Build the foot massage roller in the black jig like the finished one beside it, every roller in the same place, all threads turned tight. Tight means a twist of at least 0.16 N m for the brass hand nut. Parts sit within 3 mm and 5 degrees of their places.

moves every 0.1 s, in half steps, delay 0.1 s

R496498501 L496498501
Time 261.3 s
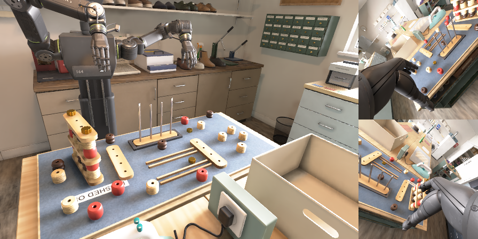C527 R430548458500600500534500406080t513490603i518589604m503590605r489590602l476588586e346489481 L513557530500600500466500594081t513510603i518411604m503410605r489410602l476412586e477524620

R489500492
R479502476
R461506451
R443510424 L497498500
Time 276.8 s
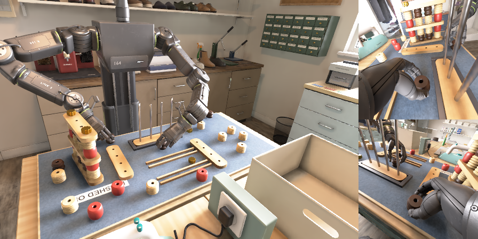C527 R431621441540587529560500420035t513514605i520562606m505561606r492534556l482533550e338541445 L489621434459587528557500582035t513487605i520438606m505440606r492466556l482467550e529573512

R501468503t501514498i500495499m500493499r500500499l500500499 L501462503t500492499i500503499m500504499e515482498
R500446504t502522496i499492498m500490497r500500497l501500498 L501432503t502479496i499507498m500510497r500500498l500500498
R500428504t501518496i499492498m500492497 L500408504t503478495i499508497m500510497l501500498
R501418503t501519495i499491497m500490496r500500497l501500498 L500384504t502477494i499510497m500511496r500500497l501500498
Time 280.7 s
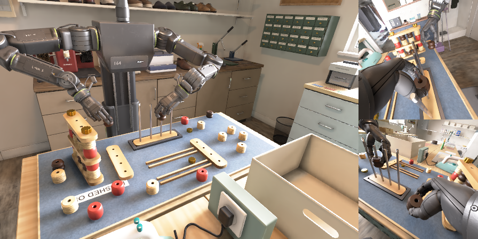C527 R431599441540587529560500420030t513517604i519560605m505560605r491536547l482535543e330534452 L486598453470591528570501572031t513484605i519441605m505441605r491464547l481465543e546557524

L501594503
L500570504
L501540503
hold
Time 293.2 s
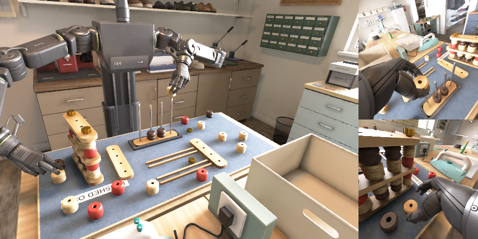C527 R405611379524587544588500452057t512504605i520574606m505574605r492534555l482532550e353546434 L497570459458590487472501596030t514485605i520443605m504442605r492464547l482465543e554550545

L502498504
hold
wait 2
R502516504t500504500i500496500m500495500 L502502504497500501500
R505532508 L502506504495500501500
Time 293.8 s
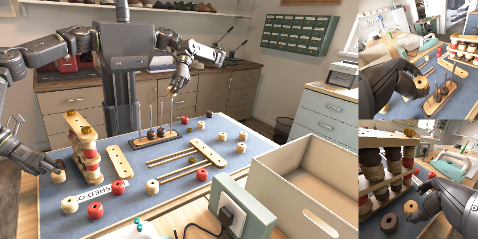C527 R405611379524587544588500452057t512504605i520574606m505574605r492534555l482532550e353546434 L497569459458590487472501596030t514485604i520443605m504442605r492464547l482465543e554550546

R508544510t500504500i500496500m500495500 L502510504
R507544511t500504500i500496500m500495500 L502512504t500468490
R507534509i500495500m500495500 L501516503
R503524507t500504500i500495500m500495500 L501518503
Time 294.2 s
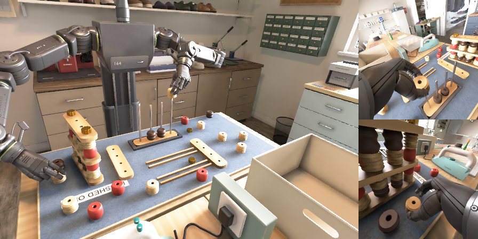C527 R407619380524587544588500452044t513510605i520567606m505566606r492534555l482532550e355550434 L497572459458589485472503596030t512485605i520443605m504442605r492464547l482465543e554551548

Rt500504500i500495500m500495500
Rt500504500i500494500m500495500 L501506503
Rt500504500i500494500m500495500
Rt500504500i500494500m500494500
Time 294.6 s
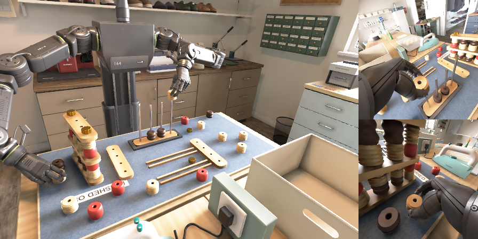C527 R407620380524587544588500452034t513513605i520561606m505561606r492534555l482532550e356551434 L497573459458589485472503596030t512485605i520443605m504442605r492464547l482465543e554551548

Rt500506499i499497499m500497499
Rt501519496i498492498m500493497r500500498l500501499
R501492503t503530491i498487496m500488495l501500498 L501512503
R501478503t503532489i498485495m500486494r500500498l501500498 L501536503
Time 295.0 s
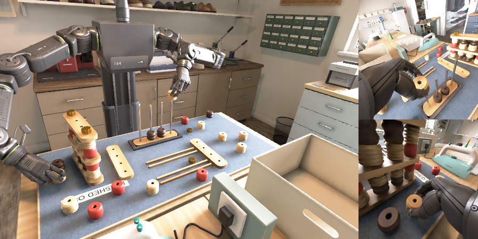C527 R407620380524587544588500452031t512515604i520560605m505559605r492534554l482533549e356551434 L497574459458589485472503596030t512485605i520443605m504442605r492464547l482465543e554551548

R501456503t503532489i498483495m500484494r500500498l501500498 L501566503
R500434504m499484494r500500498l501500498 L501596503
R502418504r500500498 L501616503t503468489i498515495
R501414503r500500498l500500498 L502626504
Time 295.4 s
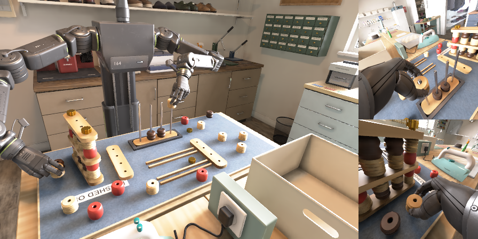C527 R407613380524587544588500452030t512516604i520560605m505559605r492534552l483533547e353548435 L497585459458589485472503596030t512485605i520443605m504442605r492464547l482465543e553555550

R501422503 L502628504
R501438503i498482495r500500498l500500498 L501626503e478546510
R502458504500500500500 L501612503
R501476503 L500590504
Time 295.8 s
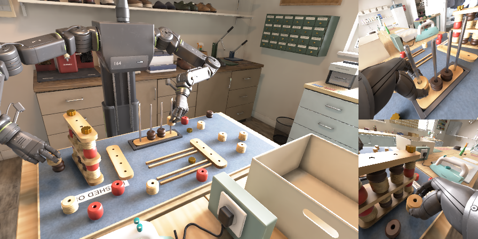C527 R407601381524587543588500452030t512516604i519560606m504559605r492534549l482533545e349542436 L497607459458589485473503596030t513485605i519443605m504442605r492464547l482465543e549564553

Rr500501498l500501499 L500560504
hold
L501510503
L501502503
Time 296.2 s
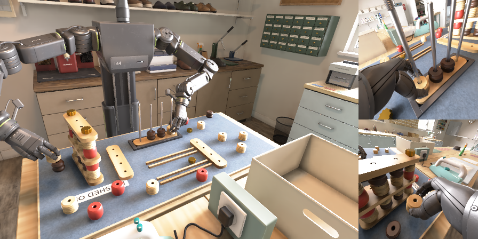C527 R407599380524587543587500452030t512516604i519560606m504559605r492535548l482534543e348541436 L497617459458589485473503596030t513485604i519443605m504442605r492464547l482465543e547569554

hold
Rr499501499l500501500
R501496503 Lt501475493i499512496m500513495
R501478503 L502498504t500491499i500504499m500504499
R501456503 Lt500501500i500499500m500499500
R500422504 L502498504t500501500m500499500
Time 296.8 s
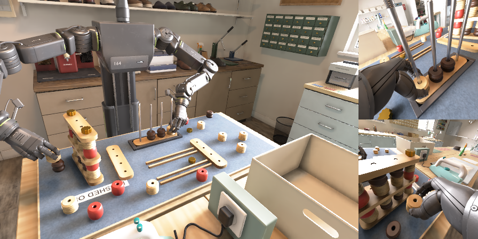C527 R407598380524587544588500452030t512516604i519560606m504559605r491536547l482535543e347540437 L497617459458589485472503596032t513486605i520443605m504441606r492464547l482465543e546569554

R501394505 L505498503t500501500i499498500m500498500
R505368508 L518496509t500501500i499498500m500498500
R515360518500502500500 L540492515500502500500t500504500i500493500m500495500r500501501l500501501
R542390546500508500500 L568488527500508500500t500508499i500487499m500490499l500500502
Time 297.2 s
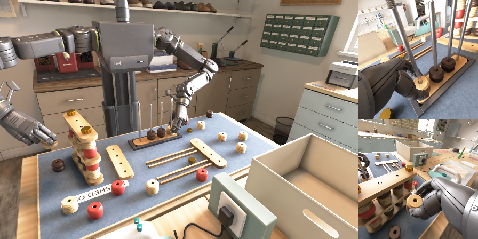C527 R407583381524587543587500451030t512516604i519560606m504559605r491536547l482535543e344536438 L498617459458589485472503596037t513489605i519440606m504439606r492464547l482465543e547568554

R572430578500512500500 L591486538502518501500t500508499i501487499m501488499r500502505l500501503
R591466597498516499500 L599486548502532504500t500505500i500492500r500501504l501502505
R596486604499516497500 L599484553502544504500t500501500m501496500
R599498606499518497500e485490510 L599484553501554505500r500500502l500500501
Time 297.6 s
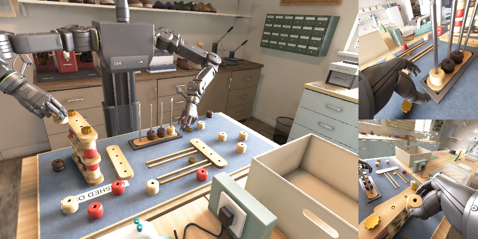C527 R417569390526587541584500446030t512516604i519560606m504559605r491536547l482535543e339532442 L511615465456589491482501598057t513496604i520426605m505427605r492466551l482466547e552558560

R604502611501518498500 L598484554501560505500l500500502
R609502614499518497500 L589482554500562507500r500500502
R611502618499518497500 L580482550499560509500l500500501
R611502618499518497500t502531489r500501500 L563484543499550506500r500500502l500500501
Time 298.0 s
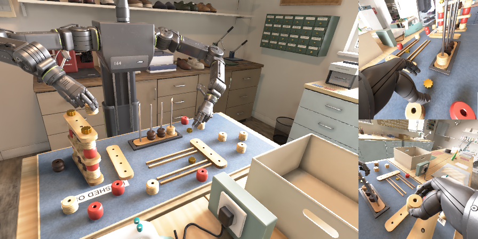C527 R436569410531588537577500437030t512516604i519560606m504559605r491536547l482535543e338530443 L530613475454588509518499598058t513496604i519425605m505426605r492466554l482467550e554550564

R609502617499518497500 L546488532500538504500
R604502611499518497500 L527492521501524503500
R594500601499518497500e579504447 L513496513
R577498581500516496500e579502454
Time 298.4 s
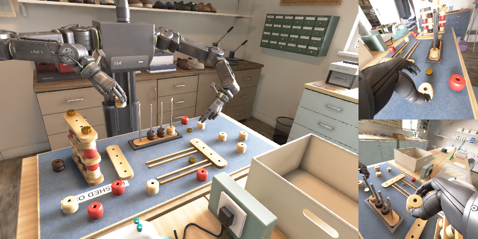C527 R455570429534588533571499429030t511516604i519559606m504559605r491536547l482535543e349531435 L537611481454587518538500593058t513496604i519425605m505426605r492466555l482467550e554551562

R556498562
R535498539501508498500
hold
hold
